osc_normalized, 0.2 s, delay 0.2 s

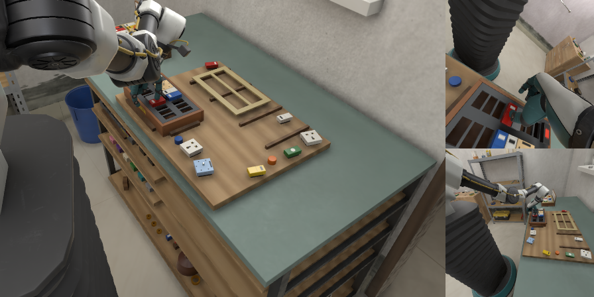R 484 -324 91, -1 -3 -100, -33 94 -2, 29, tips 17 17 124, 15 79 125, 7 43 74, -10 40 65, -21 39 59. Base. Camera -459 -249 743, 70 -24 -67, -28 -96 4

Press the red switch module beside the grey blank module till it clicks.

[0.080, -0.085, 0.097, 0.038, -0.149, -0.001, 0.18, -0.008, -0.017, 0.004, 0.000, 0.000, 0.000, 0.000, 0.000, 0.000, 0.000, 0.000, 0.000, 0.000, 0.000, 0.000, 0.000, 0.000, 0.000]
